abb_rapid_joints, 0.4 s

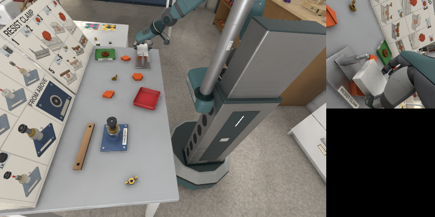R joints -63 8 128 1 -35, 292 433 69, 40 1 -92, 0 100 1, 35, tips 15 13 124, 15 81 125, 6 45 63. Torso joints 480. Base. Camera -544 478 539, 63 -17 -75, -13 -99 11
MoveAbsJ [-62.7,8.0,127.9,0.9,-35.4], vmax, fine, tool0;
g_MoveTo 35.2;
Set_thumb [15.4,12.6,124.3];
Set_index [15.1,80.6,125.4];
Set_middle [6.2,44.9,63.1];
Set_torso [480.3];
Set_base [0.0,0.0,0.0];

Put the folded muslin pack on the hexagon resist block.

MoveAbsJ [-62.7,9.5,128.6,-1.0,-35.4], vmax, fine, tool0;
g_MoveTo 20.0;
Set_thumb [16.0,24.1,123.3];
Set_index [15.9,69.9,124.4];
Set_middle [6.2,45.0,63.1];
Set_base [0.1,0.0,0.0];
